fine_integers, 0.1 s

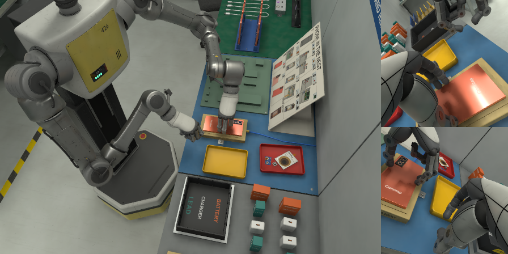R 441 42 874, 11 2 -99, 98 15 11, 9, tips 17 33 122, 18 69 123, 7 47 80, -11 43 71. L 513 181 851, 0 0 -100, -35 94 0, 59, tips 12 -13 134, 26 -88 135, 7 -88 135, -11 -43 72. Base. Camera 821 -462 1860, -34 45 -82, 84 53 -6
44121,4215,87450,19985,23298,1267,885,1680,3304,12206,1823,6887,12316,689,4731,8003,-1079,4335,7119,51312,18091,85109,-5593,30884,-4,5926,1237,-1278,13408,2562,-8808,13540,670,-8840,13535,-1070,-4340,7174,0,0,0

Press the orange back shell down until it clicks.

44117,4215,87447,19984,23296,1264,906,1652,3289,12211,1815,6898,12320,680,4767,7995,-1079,4345,7100,51269,18126,84613,-5594,30881,-4,5020,1237,-1378,13408,2562,-8708,13540,670,-8740,13535,-1070,-4340,7074,24,6,0
